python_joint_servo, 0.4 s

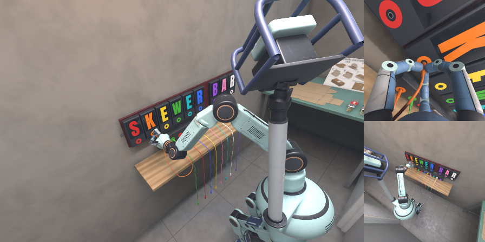R joints -42 37 99 48 -64 29, 605 343 1002, 100 -1 -8, 3 -87 50, 6, tips 0 -12 133, 8 5 132, -11 7 133. Torso joints 196. Base. Camera -203 681 1661, 68 -47 -56, -62 -77 -10
arm.servo_j([-0.726, 0.644, 1.732, 0.839, -1.122, 0.504])
arm.gripper.move(0.006)
arm.move_thumb(0.000, -0.012, 0.133)
arm.move_index(0.008, 0.005, 0.132)
arm.move_middle(-0.011, 0.007, 0.133)
torso.move(0.196)
base.move(0.000, 0.000, 0.000)

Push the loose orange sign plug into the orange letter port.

arm.servo_j([-0.703, 0.667, 1.677, 0.828, -1.087, 0.490])
arm.gripper.move(0.024)
arm.move_thumb(0.000, 0.013, 0.109)
arm.move_index(-0.021, -0.012, 0.096)
arm.move_middle(0.020, -0.011, 0.096)
base.move(0.000, 0.000, 0.001)
